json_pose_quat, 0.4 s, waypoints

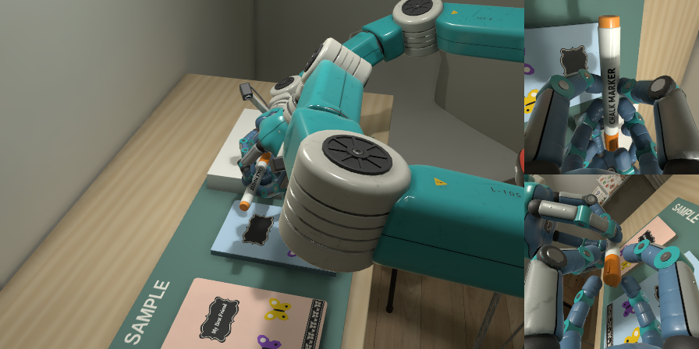R 531 11 135, -8 100 0, 0 0 -100, 31, tips 0 -22 123, 23 0 123, 0 22 123, -22 0 123. L 527 73 138, 50 4 -87, 56 75 35, 16, tips 0 13 122, 17 0 122, 0 -16 122, -14 0 122. Camera 297 727 625, 26 -78 -57, -95 -32 0
{"right": {"position": [0.531, 0.011, 0.135], "rotation": [0.705, -0.708, -0.028, 0.031], "gripper": 0.031, "thumb": [0.000, -0.022, 0.123], "index": [0.023, 0.000, 0.123], "middle": [0.000, 0.022, 0.123], "ring": [-0.022, 0.000, 0.123]}, "left": {"position": [0.527, 0.073, 0.138], "rotation": [0.236, 0.336, 0.906, 0.108], "gripper": 0.016, "thumb": [0.000, 0.013, 0.122], "index": [0.017, 0.000, 0.122], "middle": [0.000, -0.016, 0.122], "ring": [-0.014, 0.000, 0.122]}}

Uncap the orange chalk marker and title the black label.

{"right": {"position": [0.531, 0.010, 0.135], "gripper": 0.016, "thumb": [0.000, -0.014, 0.123], "index": [0.015, 0.000, 0.123], "middle": [0.000, 0.013, 0.124], "ring": [-0.015, 0.000, 0.123]}, "left": {"gripper": 0.001, "thumb": [0.001, -0.016, 0.099], "index": [-0.023, -0.001, 0.084], "middle": [0.002, 0.024, 0.085], "ring": [0.024, -0.001, 0.086]}}
